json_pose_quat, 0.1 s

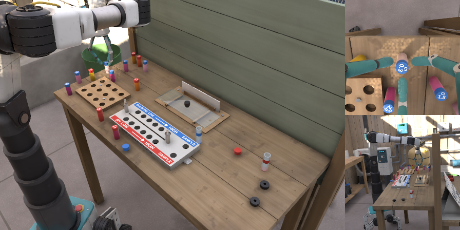R 592 -39 63, 0 0 -100, 50 -86 0, 35, tips 0 -24 200, 21 12 200, -21 12 200. Base. Camera -569 -773 814, 73 25 -64, 30 -95 -4
{"arm": {"position": [0.592, -0.039, 0.063], "rotation": [0.000, -0.965, -0.261, -0.001], "gripper": 0.035, "thumb": [0.000, -0.024, 0.200], "index": [0.021, 0.012, 0.200], "middle": [-0.021, 0.012, 0.200]}, "base": [0.000, 0.000, 0.000]}

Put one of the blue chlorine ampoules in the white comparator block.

{"arm": {"position": [0.591, -0.039, 0.049]}}
